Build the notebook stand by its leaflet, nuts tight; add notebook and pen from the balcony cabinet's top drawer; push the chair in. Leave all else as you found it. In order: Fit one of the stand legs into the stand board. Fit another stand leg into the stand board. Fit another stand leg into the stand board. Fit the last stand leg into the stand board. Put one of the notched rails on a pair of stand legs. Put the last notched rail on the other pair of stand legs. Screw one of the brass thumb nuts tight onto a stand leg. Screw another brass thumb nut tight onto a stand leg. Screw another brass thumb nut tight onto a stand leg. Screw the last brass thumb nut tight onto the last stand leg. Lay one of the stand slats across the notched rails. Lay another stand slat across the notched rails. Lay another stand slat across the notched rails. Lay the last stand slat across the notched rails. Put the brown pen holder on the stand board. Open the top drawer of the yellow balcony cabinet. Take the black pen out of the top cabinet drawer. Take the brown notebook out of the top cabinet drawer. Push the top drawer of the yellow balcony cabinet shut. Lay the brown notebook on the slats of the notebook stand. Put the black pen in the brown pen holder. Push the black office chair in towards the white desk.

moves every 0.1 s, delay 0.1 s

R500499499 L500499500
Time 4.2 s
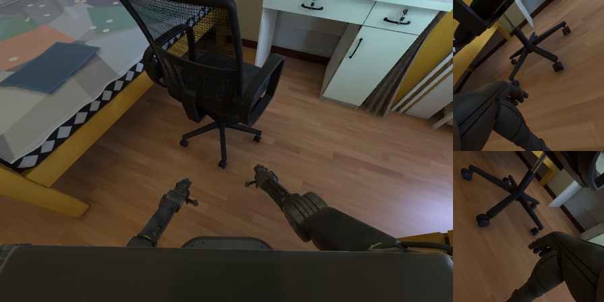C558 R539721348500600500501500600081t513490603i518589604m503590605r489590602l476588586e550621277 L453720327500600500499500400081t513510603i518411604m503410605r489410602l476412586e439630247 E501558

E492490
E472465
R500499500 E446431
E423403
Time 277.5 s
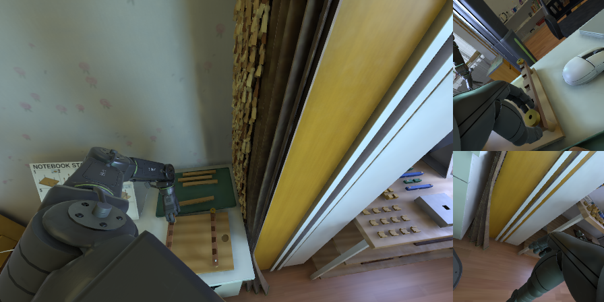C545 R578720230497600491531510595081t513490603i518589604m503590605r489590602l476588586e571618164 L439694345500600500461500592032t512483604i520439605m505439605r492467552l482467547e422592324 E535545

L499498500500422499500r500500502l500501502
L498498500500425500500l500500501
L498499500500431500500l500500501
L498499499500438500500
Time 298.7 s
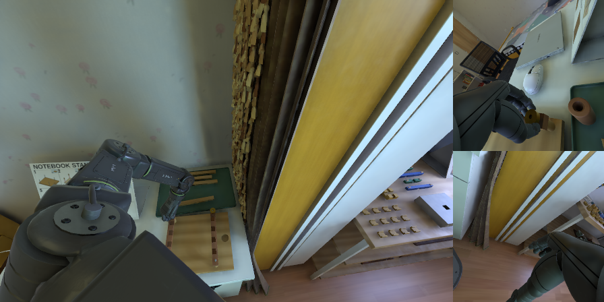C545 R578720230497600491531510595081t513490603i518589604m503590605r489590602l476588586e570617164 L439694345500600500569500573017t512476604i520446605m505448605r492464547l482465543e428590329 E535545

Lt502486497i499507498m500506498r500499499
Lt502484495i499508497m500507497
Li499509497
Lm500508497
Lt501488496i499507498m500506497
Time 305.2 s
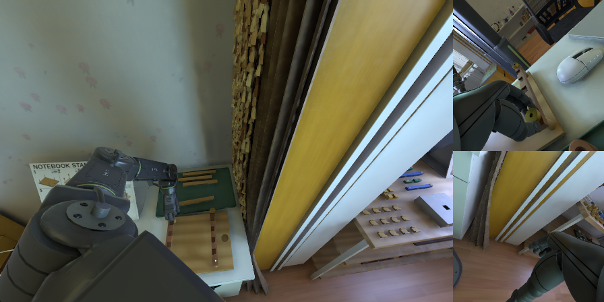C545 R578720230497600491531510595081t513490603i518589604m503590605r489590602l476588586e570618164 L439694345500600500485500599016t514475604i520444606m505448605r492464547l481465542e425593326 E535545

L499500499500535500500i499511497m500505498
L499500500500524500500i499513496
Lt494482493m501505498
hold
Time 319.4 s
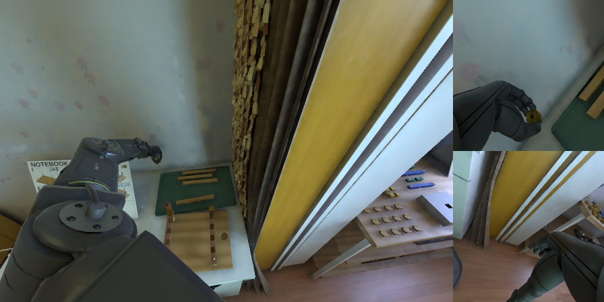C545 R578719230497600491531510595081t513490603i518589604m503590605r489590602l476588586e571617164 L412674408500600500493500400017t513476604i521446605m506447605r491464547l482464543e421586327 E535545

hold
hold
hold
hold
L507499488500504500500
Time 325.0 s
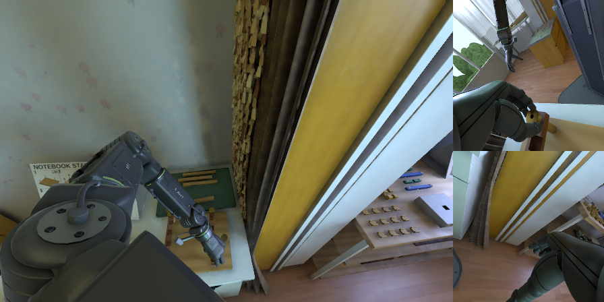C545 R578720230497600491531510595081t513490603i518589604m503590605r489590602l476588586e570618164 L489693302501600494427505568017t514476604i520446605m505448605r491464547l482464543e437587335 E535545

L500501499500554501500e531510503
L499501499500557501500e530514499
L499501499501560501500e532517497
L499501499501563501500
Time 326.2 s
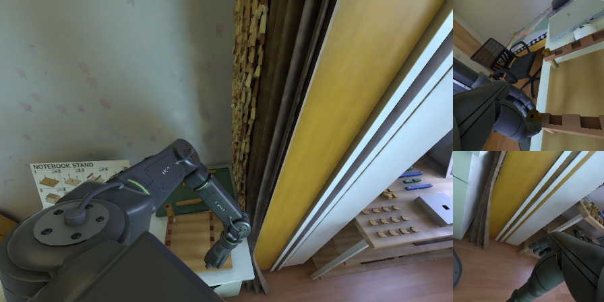C545 R578720231497600491531510595081t513490603i518589604m503590605r489590602l476588586e570617164 L488693302494600500572504569016t514476604i520445605m505448605r491464547l482464543e467594335 E535545

hold
L499500500500500500500
Lt500488497i499508498m500505499
L499501500500498500500t500496499i500503499m500502499
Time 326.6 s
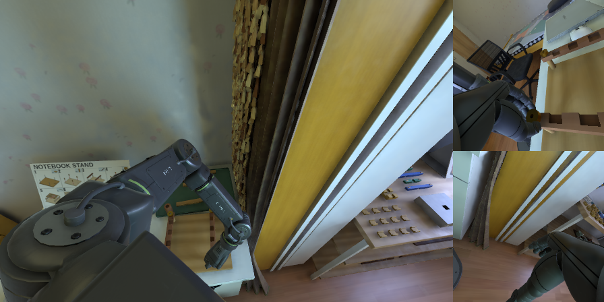C545 R578720231497600491531510595081t513490603i518589604m503590605r489590602l476588586e570617164 L488693302494600501574504567016t514475604i520445605m506447605r491464547l482464543e467594335 E535545

L499501500500494500500t500501500i500499500m500499500
L499501500500485500500t500501500i500499500
L498501500500473500500t500502500i500498500m500498500
L498500500500455500500t500502500i500498500m500498500
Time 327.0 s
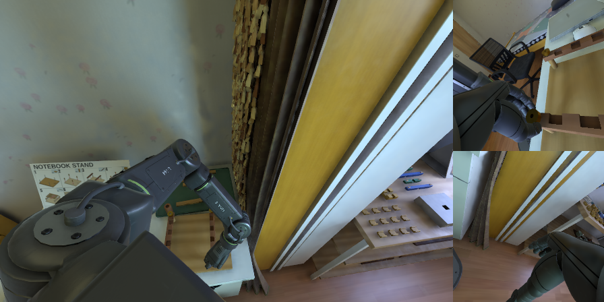C545 R578720231497600491531510595081t513490603i518589604m503590605r489590602l476588586e570617164 L488693302494600500570504571020t514477604i520444605m506446605r491464547l482464543e466594335 E535545

L498500500500439499500t500506500i500494500m500493500r500501501l500501501
L498500500500427499500t500506500i500496500m500494500r500502503l500502504
L498500501500421499500r500501505l500501503e433494493
L498499501500419499500t499501500l501501504
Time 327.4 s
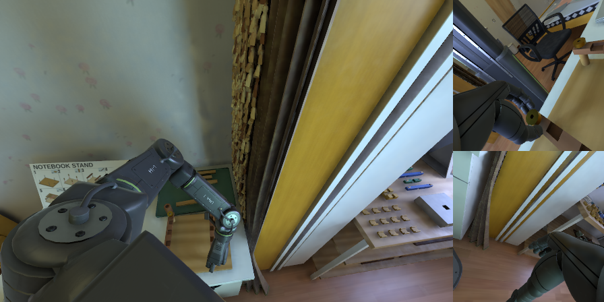C545 R578720230497600491531510595081t513490603i518589604m503590605r489590602l476588586e570617164 L488693301494600497522504597030t514482605i520439605m506440605r491465548l481465544e452594334 E535545

L499499502500418499500r500500502l500500503
L499499501500418499500r500500502l500500502
L498499501500419499500l500500501
L499498501500423499500r500500502l500500501
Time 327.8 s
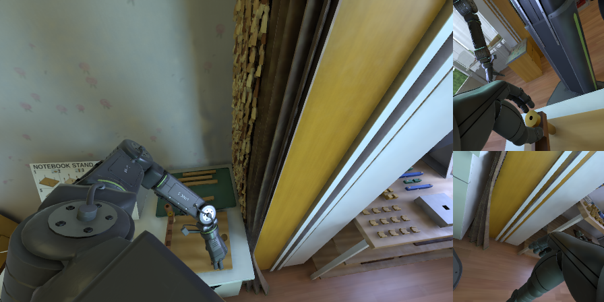C545 R578720230497600491531510595081t513490603i518589604m503590605r489590602l476588586e570617164 L489693301498600494440503580032t513483605i520439605m506439605r491466552l481466548e433592331 E535545

L499498500500428498500r500500502
L499498500500432499500
L498499499500434499500
L497499499501434500500r500500501l501501501
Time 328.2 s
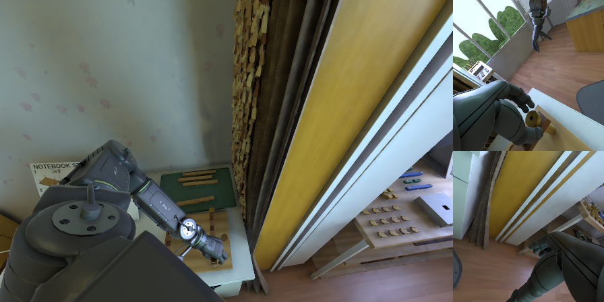C545 R578720231497600491531510595081t513490603i518589604m503590605r489590602l476588586e571617164 L489693302504600495401504513032t513483605i520439605m506439605r491466555l481466549e426590328 E535545

L497499498501433500500
L497499498501431500500e503533479
L498500498501432500500
L498500498501440501500
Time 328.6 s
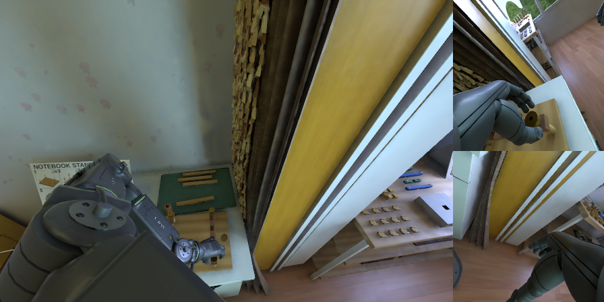C545 R578720231497600491531510595081t513490603i518589604m503590605r489590602l476588586e571617164 L489693302506600498417504445032t513483605i520439605m506439605r492466555l482467550e423598322 E535545

L498500498501451501500
L498499498501468501500
hold
hold
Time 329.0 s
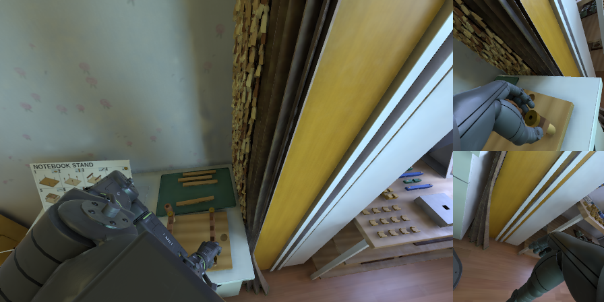C545 R578720231497600491531510595081t513490603i518589604m503590605r489590602l476588586e570617164 L488693302506600502460504408032t513483605i520439605m506439605r492466555l482467550e426607316 E535545

L500500499500498500500
L500500499
hold
Lt500497500i500503500m500502500
L500501500499501503500t500495500i500505500m500508500
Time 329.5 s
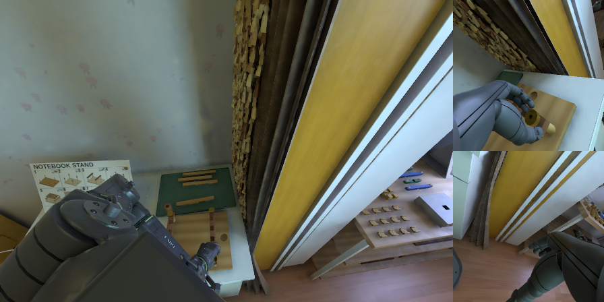C545 R578720231497600491531510595081t513490603i518589604m503590605r489590602l476588586e570617164 L488693302505600503466504406032t513483605i520439605m506439605r492466555l482467550e427608315 E535545

L500501500497502505500t500495500m500505500
L500501501497503506500t500495500i500505500m500505500
L500501501498503504500t500496500i500505500m500504500
L500500500500504502500t500496500m499500500
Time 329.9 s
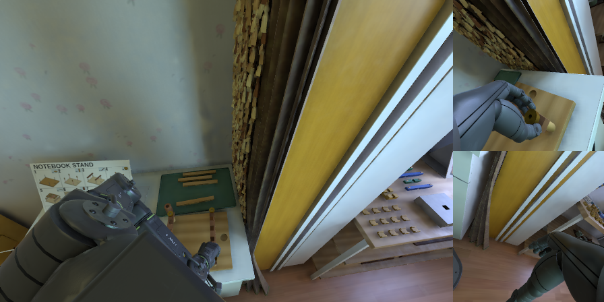C545 R578720231497600491531510595081t513490603i518589604m503590605r489590602l476588586e570617164 L488693302501600500464500407021t513478605i520445605m506444605r492466555l482467550e427608316 E535545

L499500500500506500500t500494498i499502499m500502499
L499500499500515500500t501487496i499504498m500505498r500500498l500500498
L499500500500525500500t501482494i498507498m500508497
L500500500500538500500i499508498r500500497l501500498
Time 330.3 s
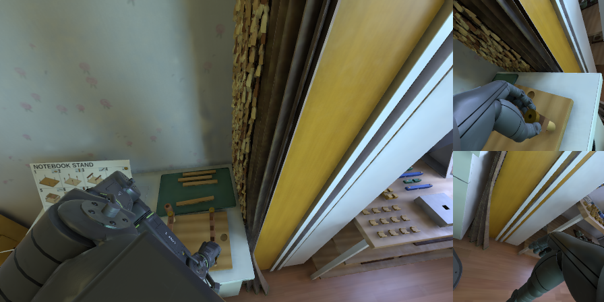C545 R578720231497600491531510595081t513490603i518589604m503590605r489590602l476588586e570617164 L488693302500600500455500411018t513476604i520446605m506445605r492466555l482467549e427607317 E535545

L500500501500547500500i499509498m499509497l501500498
L499500501500553500500r500500498e492471518
L499499500500556500500m500508497r500500498l500500498
L499499500500557500500t500482494m500507497r500500498l500500498
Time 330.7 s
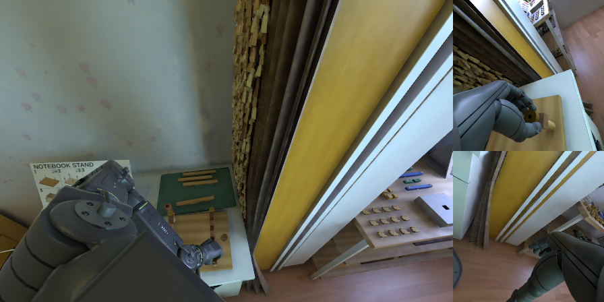C545 R578720231497600491531510595081t513490603i518589604m503590605r489590602l476588586e571617164 L488693302500600500418500442017t514476604i520447605m505447605r492466552l483467547e424600321 E535545

L499500500500557500500e504475518
L499500500499556500500r500500498l500499498
L499500500499556500500
L499499501499554500500
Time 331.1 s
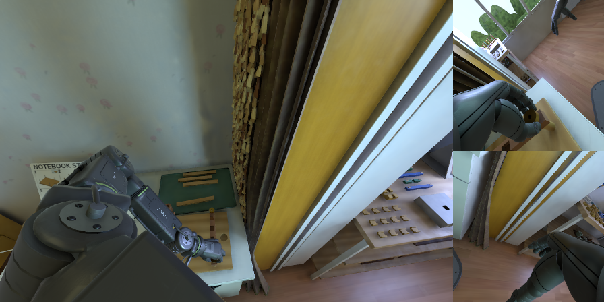C545 R578720231497600491531510595081t513490603i518589604m503590605r489590602l476588586e571618164 L488694302500600501400500499016t514476604i520447605m505446605r492466550l482466545e425593326 E535545

L500499501500553500500t499483494r500499498l500499499
L500499500500553500500
L500499500500554501500
L500499500500556501500e539495516
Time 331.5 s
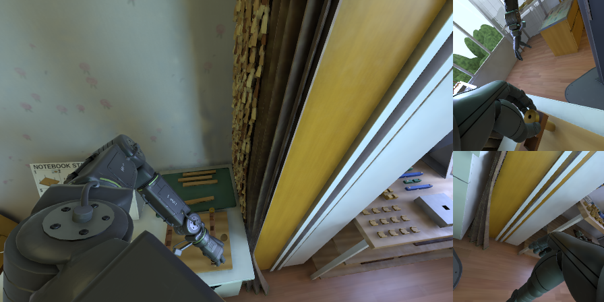C545 R578720231497600491531510595081t513490603i518589604m503590605r489590602l476588586e571618164 L488694302501600500416501554017t513476604i520447605m505446605r492466548l482465543e432588332 E535545

L500499500500558501500e534501510
L500500500500561501500e529509504
L500500500501563501500e529513501
L500500500501565501500t500483495i499506498r500499499
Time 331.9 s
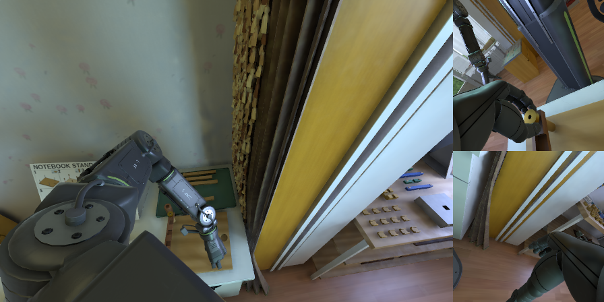C545 R578720230497600491531510595081t513490603i518589604m503590605r489590602l476588586e570618164 L488694301501600500463501593017t513476604i520448605m505446605r492465548l482465543e442588335 E535545

L500500500501566501500e541512501
L500499500501567501500e543512499
L501500500500566501500
L501500500500559501500e536511495
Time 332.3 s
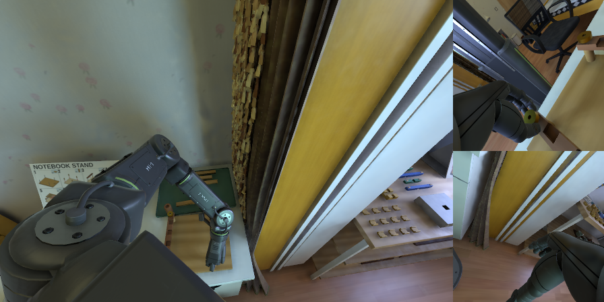C545 R578720230497600491531510595081t513490603i518589604m503590605r489590602l476588586e570618164 L487694302501600500532500595017t512476604i520448605m505446605r492465547l482465543e453592336 E535545

L500500500500548501500
L500499500501531500500
L500499499501517500500
hold
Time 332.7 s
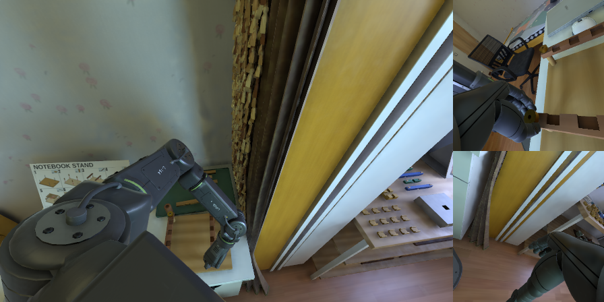C545 R578720230497600491531510595081t513490603i518589604m503590605r489590602l476588586e570618164 L488694302500600500573500568017t512476604i520447605m505446605r492465547l482465543e462595335 E535545

L500500499
hold
hold
L500499499500498500500t500487496i499505498m500506498
L500499499500494500500t500496499i499502499m500502499
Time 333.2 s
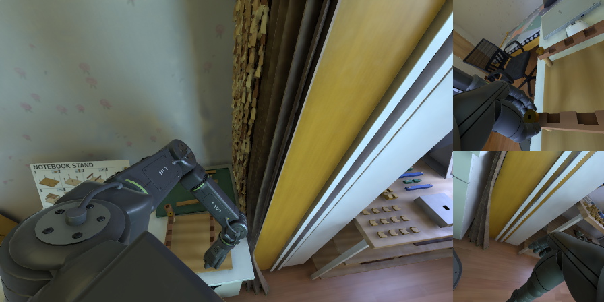C545 R578720230497600491531510595081t513490603i518589604m503590605r489590602l476588586e570618164 L488694302500600500576500566017t512476604i520447605m505446605r492465547l482465543e464595335 E535545

L500500499500485500500t500501500i500499500m500499500
L499500499500473500500t500501500i500499500m500499500
L499500499500456500500t500502500i500498500m500499500
L499500500500440500500t500502500i500498500m500498500
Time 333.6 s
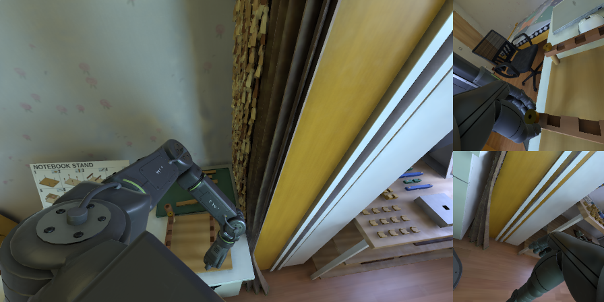C545 R578720230497600491531510595081t513490603i518589604m503590605r489590602l476588586e570618164 L488694302500600500563500578020t512478604i521445605m505444605r492465547l482465543e461595335 E535545

L499500500500430499500t500506500i500494500m500495500r500500501l500500501
L499499501500424499500i500494500r500502503l500501503
L499499501500422499500r500501505
L499499501500423499500t501501500i499498500m500498500r500501503l501502503
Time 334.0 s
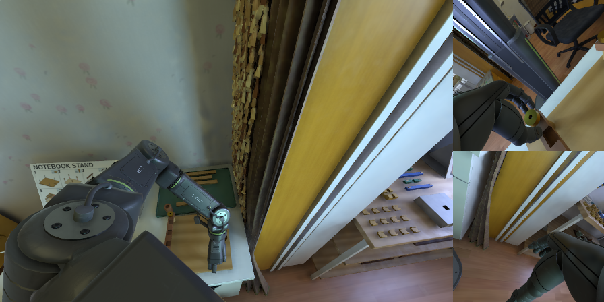C545 R578720230497600491531510595081t513490603i518589604m503590605r489590602l476588586e570618164 L488694302500600500495500600031t512483604i521439605m505440605r492466549l482466545e445594333 E535545

L499499501500429499500r500500502l501501503
L499499501500437499500r500500502
L499499499500451499500e486489500
L500499498500464499500r500500502l500500502e510486513
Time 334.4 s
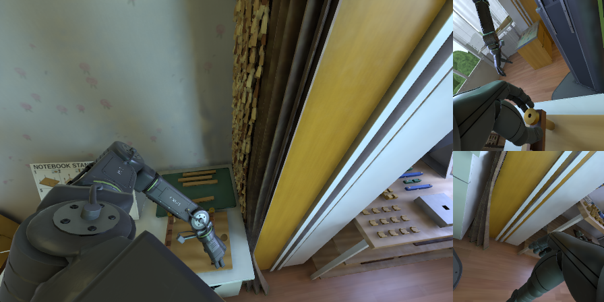C545 R578720231497600491531510595081t513490603i518589604m503590605r489590602l476588586e571618164 L488694302499600500428499569032t513483604i520438605m505438605r492466552l482467548e430592329 E535545

L501498498499474498500r500500502
L500498499500479499500
L499499500500480500500r500500502
L498499501501478501500e512495507
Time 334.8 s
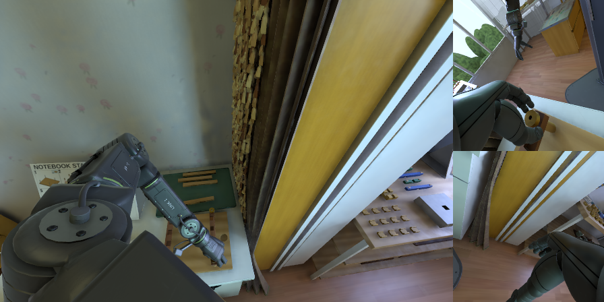C545 R578720230497600491531510595081t513490603i518589604m503590605r489590602l476588586e570618164 L488694302501600499410501544032t513483604i520438605m505438605r492466555l482467550e434588333 E535545

L498500501501471501500e494504497
L498500499500463500500e480511488
L499500499500454500500e470518479
L498500499500448500500e466524472
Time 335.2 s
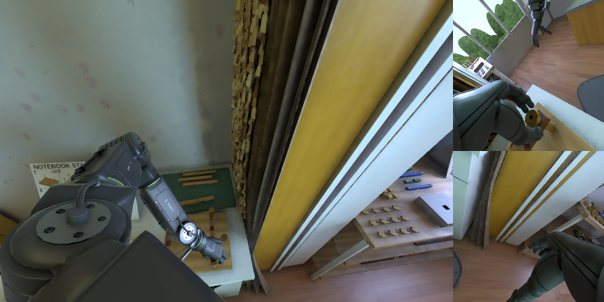C545 R578720231497600491531510595081t513490603i518589604m503590605r489590602l476588586e570617164 L488694302500600500401500513032t513483604i520438605m505438605r492466556l482467550e435587334 E535545

L498500500501442500500
L497500500501438501500
L498499500501435500500
L498500499501434500500e506535477
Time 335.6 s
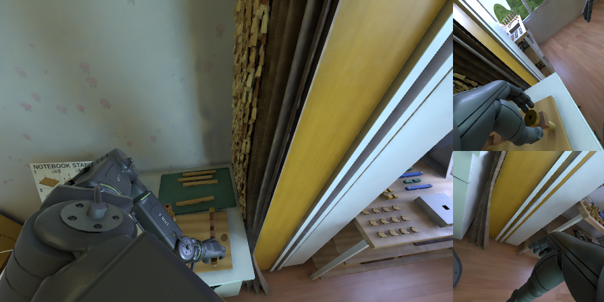C545 R578720231497600491531510595081t513490603i518589604m503590605r489590602l476588586e571618164 L488694302500600499412500453032t513483604i520438605m505438605r492466556l482467550e427595326 E535545

L499499499501440500500
L499499499501451500500
L500499499501468500500
hold
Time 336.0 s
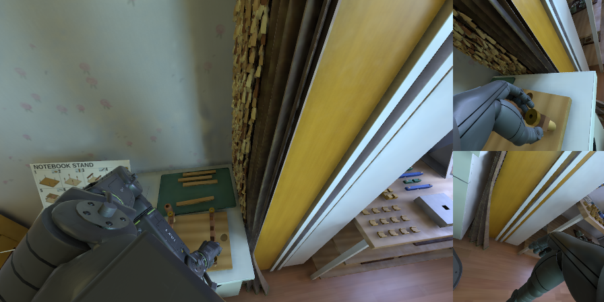C545 R578720231497600491531510595081t513490603i518589604m503590605r489590602l476588586e570618164 L488694302500600499455499411032t513483604i520438605m505438605r492466556l482467550e428605320 E535545

L500500499
hold
hold
hold
hold
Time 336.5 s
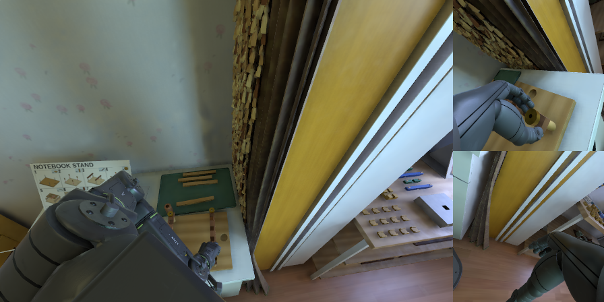C545 R578720231497600491531510595081t513490603i518589604m503590605r489590602l476588586e570618164 L488694302500600500464500407032t513483604i520438605m505438605r492466556l482467550e429608318 E535545

L500500500500501500500t500497500i500502500m500503500
L500500500500502500500t500492500i500508500m500508500
L500500500500503500500t500498500i500501500m500501500
L500499500500503500500t500492499i500504500m500503499r500500499l500500499
L500499500500504500500t500501500i500503500m500504500r499500500l500500501
L500499500500506500500i500505500m500505500l500500501
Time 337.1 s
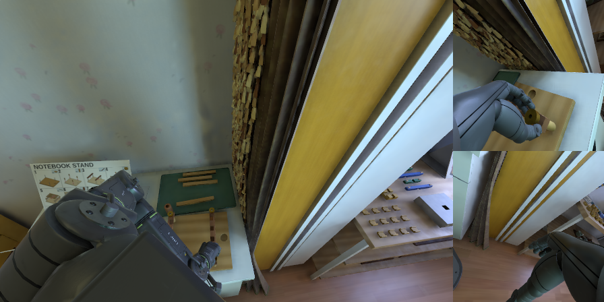C545 R578720231497600491531510595081t513490603i518589604m503590605r489590602l476588586e570618164 L488694302500600500462500408024t513479604i520442605m505442605r492466556l482467550e429607318 E535545

L500500500500515500500i500505500m500504500e498491507
L500500500500525500500t500495499i500502499m500500499l500500499
L500500499500537500500t501488497i499505498m500503498r500500498l500500498
L499500499500546500500t501482495i499507497m500506497l501500498e491474516
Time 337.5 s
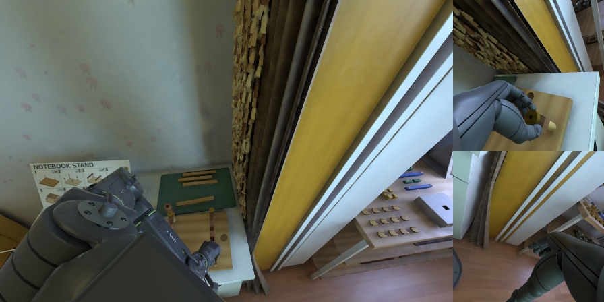C545 R578720231497600491531510595081t513490603i518589604m503590605r489590602l476588586e570618164 L488694302500600500450500413020t513479604i520446606m505447605r491466556l482467550e429605319 E535545

L499499499500552500500i499508498r501500497l501500498
L499499500499554500500t501483495i499509498m500506498l501500498
L499499500499554500500r500500498
L499499500499554500500m500507498r500500498l500500498
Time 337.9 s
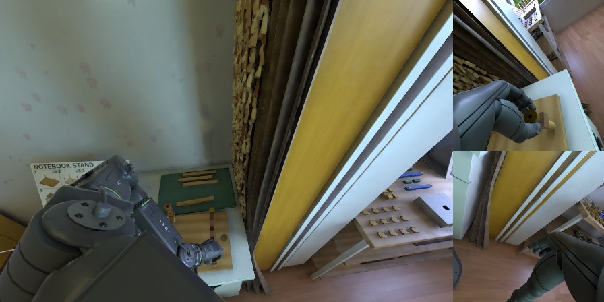C545 R578720231497600491531510595081t513490603i518589604m503590605r489590602l476588586e571618164 L488694302500600501414500449017t513476604i520446605m505447604r492466553l483467548e426597324 E535545

L499499500500553500500r500500498l500500498
L499499500500553500500
L499499500500552500500r500500498l500500498
L499499500499552500500
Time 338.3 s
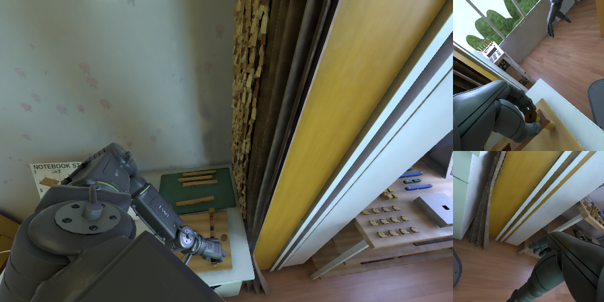C545 R578720231497600491531510595081t513490603i518589604m503590605r489590602l476588586e570618164 L488694302500600501400500504017t513476604i520446606m506447605r492466551l482467546e427591328 E535545

L499499500499553500500
L499500500500556500500i498509497r500499498l500499499e531493516
L499500500500559500500e534497514
L499499500500562501500e532504509
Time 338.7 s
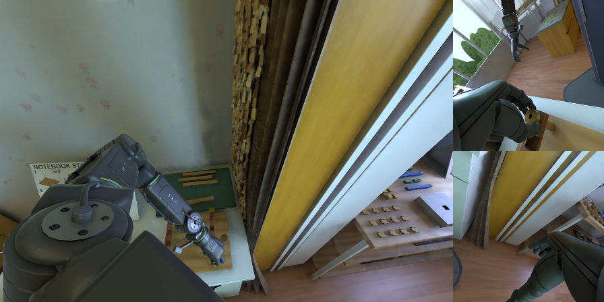C545 R578720230497600491531510595081t513490603i518589604m503590605r489590602l476588586e570618164 L488694302501600500418501557017t513476604i520446606m506447605r492466549l482467544e433588333 E535545

L499499500500563501500e531509505
L499500500501564501500r499499499l500499499
L499500500501565501500e539511503
L499500501501566501500
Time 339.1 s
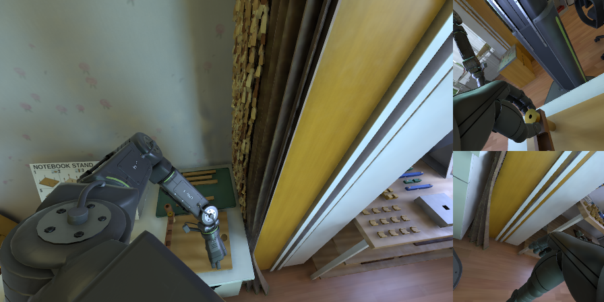C545 R578720230497600491531510595081t513490603i518589604m503590605r489590602l476588586e570618164 L488694302501600500472501596017t513476604i519446605m505447605r492465548l482466543e443590335 E535545

L499500501501567501500e545510500
L499500501501565501500e543511497
L500499501501557501500
L500499501501546501500
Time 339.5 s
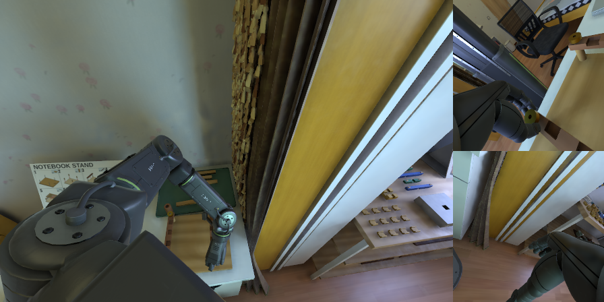C545 R578720231497600491531510595081t513490603i518589604m503590605r489590602l476588586e570618164 L488694302501600500542500591017t512476604i519446605m505447605r491465547l482465543e456593336 E535545

L500499501500530500500
L500500501500516500500
hold
hold
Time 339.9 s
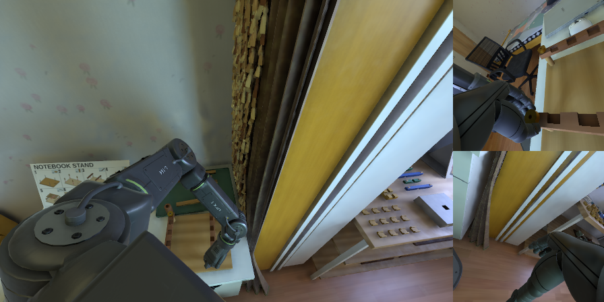C545 R578720231497600491531510595081t513490603i518589604m503590605r489590602l476588586e570618165 L488694302500600500575500567017t512476604i519446605m505447605r491465547l482465543e464594335 E535545

hold
L499499500500497500500t501488497i500507498m499506498r500499500
L499499500500493500500t500496499i500502499m500502499r500499500
L499500500500484500500t500501500i500499500m500499500r500501500
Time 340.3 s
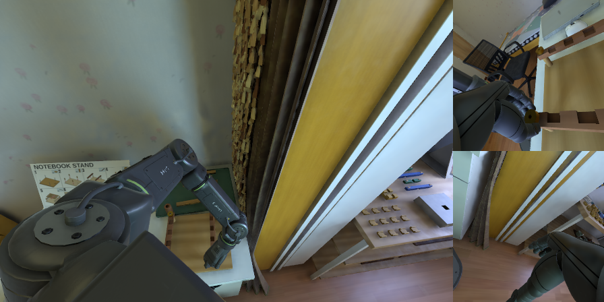C545 R578720231497600491531510595081t513490603i518589604m503590605r489590602l476588586e570618165 L488694302500600500576500565017t512476604i520446605m505447605r491465547l482465543e465594335 E535545

L499500500500472500500t500501500i499499500m501499500r500501500
L499500499501455500500t501502500i499498500m500498500
L499500499500439499500t501502500i500498500m500498500
L499499499500428499500t501506500i500494500m500494500r500500501l500500501
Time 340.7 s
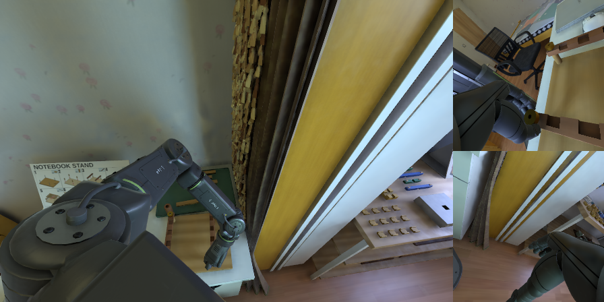C545 R578720231497600491531510595081t513490603i518589604m503590605r489590602l476588586e570618164 L488694302499600500559500581021t512478604i519444605m506444605r491465547l482465543e459594335 E535545

L499499500500423499500t501506500r500502502
L499499500500421499500t500504500r500501505l500502504
L499499500500421499500t500501500r500501504l500501503
L499499501500425499500l501501505e454491488
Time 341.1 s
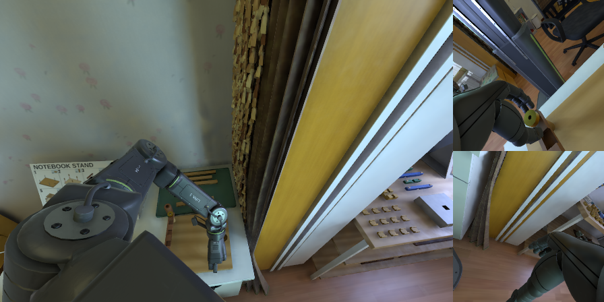C545 R578720230497600491531510595081t513490603i518589604m503590605r489590602l476588586e570618164 L488694302500600501486499599033t513484604i519439606m506439605r492467549l481466544e442594333 E535545

L500499501500432499500t500499500r500500502
L500498500499445499500l501501503
L501498499499457498500r500500502l500500501
L501497500499465498500r500500502l500500501e517486514
